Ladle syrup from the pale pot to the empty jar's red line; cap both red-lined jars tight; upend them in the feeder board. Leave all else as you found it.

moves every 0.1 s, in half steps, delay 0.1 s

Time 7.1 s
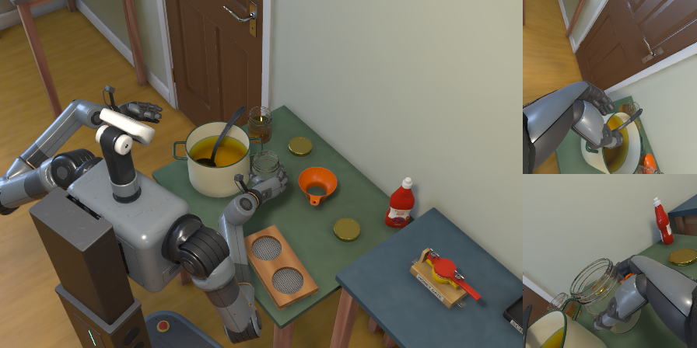C549 R506868580485536592599500516085t515498624i528600625m506599625r483597621e491874445 L419838615597526504517449415041t517483624i526426625m506426625r485426621e317843531

R454414524502476499500e548486536 L492480524482466500500t500498499i500504499r500503500
R458424545502478499500t506544498i498472503r500493501e544488558 L493482526484466499500t501485496i499513497m500507498
R468444555500482500500e534490570 L495482525486466498500t500498500i500501500m500501500
R479462554500488500500e523492565 L494482523486466498500t500490498i500504499m500503499
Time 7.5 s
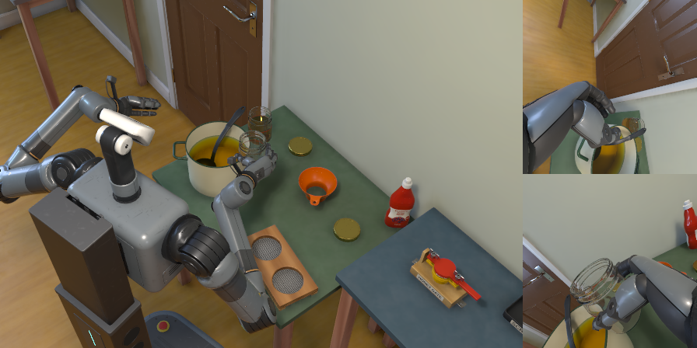C549 R496851586470536588595499532085t516498625i528600625m506599625r483597621e500871452 L417833621593528524536440429023t518473622i525435623m506432624r485429621e317840539

R490482532e510494540 L495486521485464497500t499505502i500495502m500498501e505480549
R497492511 L498488517487464496500
L498488514488464495500i500496501
L499488516488464495500
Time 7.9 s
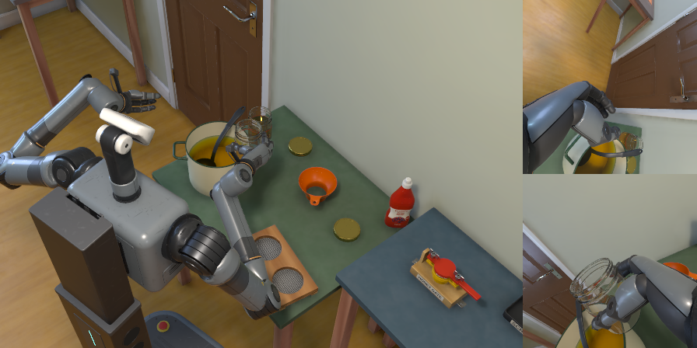C549 R493848592467536587593499536085t517498625i528600625m506598625r483597621e503870461 L415830626585529545551432447028t517475624i526431625m506430625r485429621e318837549

L499490516488466495500
L501492515490466494500
L502494512492464493500
L502494512494464492500
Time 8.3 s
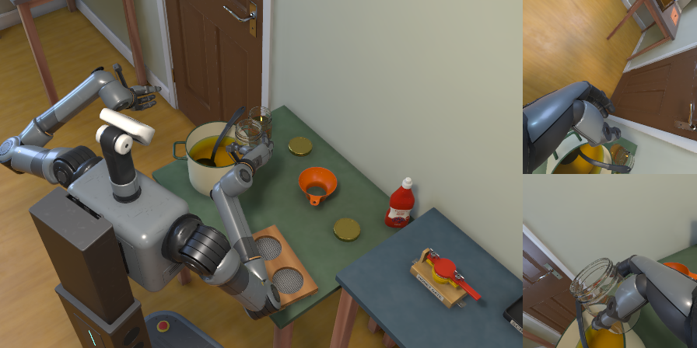C549 R493848592467536587593499536085t517498625i528600625m506598625r483597621e503870461 L415828630571529564559427467030t517476624i526430625m506430625r485429621e322833560

L504496512494464492500
L505498509494464492500
L506498508494464489500e522454547
L508498507496466488500e520436543
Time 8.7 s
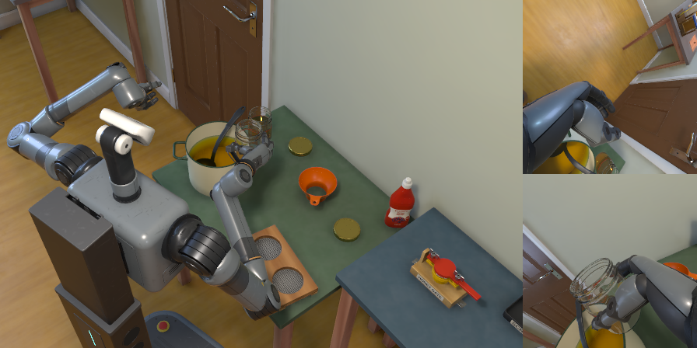C549 R493848592467536587593499536085t517498625i528600625m506598625r483597621e503870461 L415827633553529580561422487030t517476624i526430625m506430625r485429621e328828571

L507500505497466490500e524432542
Rt503543498i498472503r500494501 L506502503497466490500e529440539
L506502503499466489500e532456535
L509502504501464488500e539472536
